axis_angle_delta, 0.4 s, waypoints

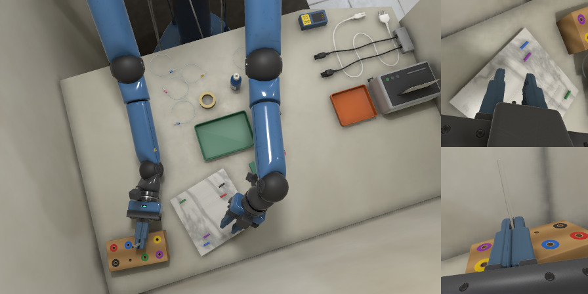R 844 -196 78, 97 -18 15, -18 -98 0, 4. L 814 68 90, 41 -50 -76, -50 -82 27, 27. Base. Camera 749 57 1042, -17 1 -98, 10 100 -1

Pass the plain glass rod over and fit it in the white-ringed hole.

right position: 0.0 0.0 0.0; gripper: 2.2
left position: 0.0 0.0 0.0
base: 0.0 0.0 0.0
